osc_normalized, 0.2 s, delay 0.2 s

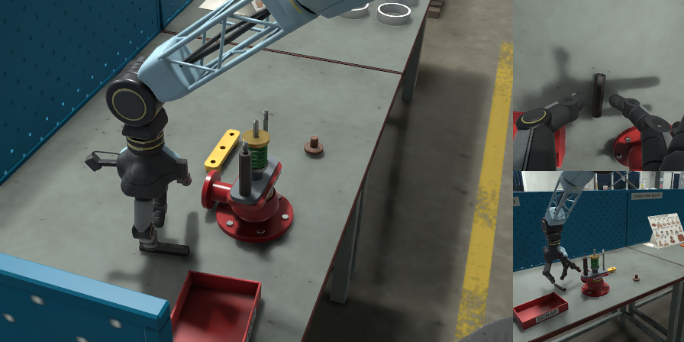R 807 415 59, 0 0 -100, 30 -96 0, 32, tips 0 -29 176, 30 124 157, 0 27 179, -30 125 157. Camera 277 1169 881, 32 -72 -61, -91 -42 1

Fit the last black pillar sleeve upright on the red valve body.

[-0.003, -0.003, -0.090, 0.011, -0.006, -0.043, 0.58, 0.000, 0.000, 0.000, 0.000, 0.000, 0.000, 0.000, 0.000, 0.000, 0.000, 0.000, 0.000]
